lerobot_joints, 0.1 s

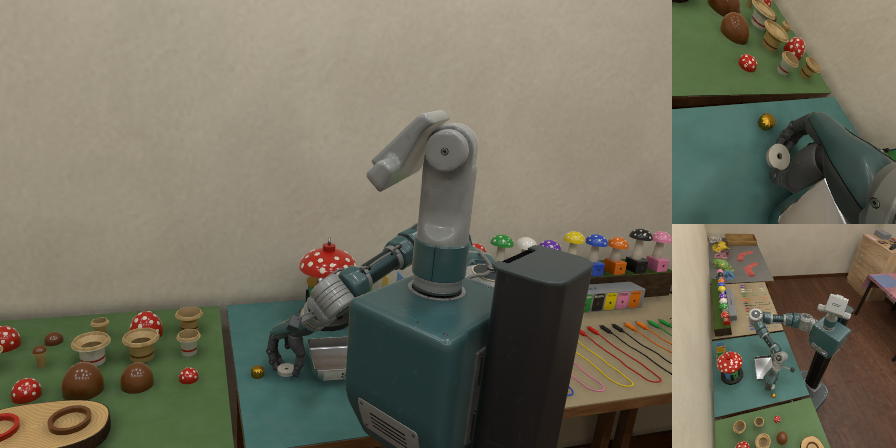R joints 96 47 -114 131 41 -66 88, 457 -69 16, 0 1 -100, 98 18 0, 33, tips 15 20 125, 24 69 126, 6 67 125, -10 43 56, -22 41 51. Torso joints 592. Base. Camera -314 581 653, 67 -68 -29, -70 -71 5
{"j1.pos": 96.3, "j2.pos": 47.2, "j3.pos": -114.0, "j4.pos": 130.9, "j5.pos": 40.8, "j6.pos": -66.4, "j7.pos": 88.4, "grip.pos": 35, "thumb_x.pos": 15.3, "thumb_y.pos": 19.6, "thumb_z.pos": 124.5, "index_x.pos": 23.8, "index_y.pos": 68.6, "index_z.pos": 125.8, "middle_x.pos": 6.0, "middle_y.pos": 67.5, "middle_z.pos": 125.1, "ring_x.pos": -9.9, "ring_y.pos": 43.0, "ring_z.pos": 55.9, "little_x.pos": -21.7, "little_y.pos": 41.4, "little_z.pos": 50.6, "t1.pos": 592.0, "forward.pos": 0.0, "left.pos": 0.0, "turn_left.pos": 0.0}

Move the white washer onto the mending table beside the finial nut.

{"j1.pos": 96.2, "j2.pos": 47.2, "j3.pos": -114.1, "j4.pos": 130.8, "j5.pos": 40.7, "j6.pos": -66.4, "j7.pos": 88.4, "grip.pos": 37, "thumb_x.pos": 15.3, "thumb_y.pos": 18.6, "thumb_z.pos": 124.5, "index_x.pos": 23.8, "index_y.pos": 70.6, "index_z.pos": 125.8, "middle_x.pos": 6.0, "middle_y.pos": 69.5, "middle_z.pos": 125.1, "ring_x.pos": -10.0, "ring_y.pos": 43.2, "ring_z.pos": 55.8, "little_x.pos": -21.0, "little_y.pos": 40.6, "little_z.pos": 51.4, "t1.pos": 592.0, "forward.pos": 0.0, "left.pos": 0.0, "turn_left.pos": 0.0}
